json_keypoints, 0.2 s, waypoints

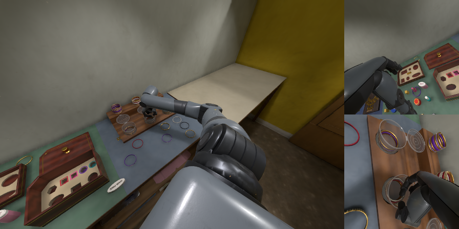R 571 -477 50, -23 -37 -90, 86 36 -37, 4, tips 17 32 107, 25 60 109, 6 44 68, -13 40 61. L 537 273 383, 0 0 -100, -100 0 0, 96, tips 17 13 122, 29 -106 123, 6 -107 125, -18 -107 121. Base. Head -54 43. Camera 99 -67 630, 43 -59 -68, -81 -59 0
{"right": {"points": [598.4, -431.7, 158.2, 560.3, -480.9, 54.9, 580.9, -472.2, 45.9], "thumb": [17.2, 31.5, 107.4], "index": [25.1, 59.8, 109.0], "middle": [5.6, 44.4, 68.1], "ring": [-13.2, 40.4, 61.5]}, "left": {"points": [536.9, 273.4, 502.9, 478.8, 273.4, 382.9, 594.8, 273.5, 382.9], "thumb": [16.9, 12.6, 122.0], "index": [29.1, -106.0, 123.5], "middle": [5.6, -106.9, 124.6], "ring": [-18.0, -107.0, 121.0]}, "base": [0.0, 0.0, 0.000], "head": [-0.942, 0.752]}

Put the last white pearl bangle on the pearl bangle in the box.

{"right": {"points": [598.3, -431.5, 158.1, 560.0, -481.2, 55.1, 581.4, -472.1, 45.8], "thumb": [17.2, 30.7, 107.4], "index": [25.4, 60.6, 109.0], "middle": [5.6, 43.8, 73.5], "ring": [-13.2, 40.0, 65.9]}, "base": [0.1, 0.0, 0.000]}
